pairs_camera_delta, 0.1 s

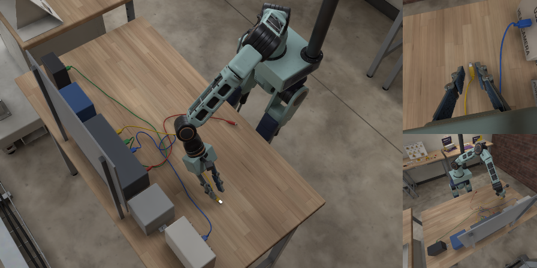R 50 197 1516, 36 77 53, -69 60 -41, 29. Base. Camera 1451, 3 -53 -85

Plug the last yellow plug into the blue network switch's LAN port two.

position x=+0 y=+1 z=+3 rotation rx=+0.0 ry=+0.1 rz=+0.2 | base forward=+0 left=+0 turn_left=+0.0
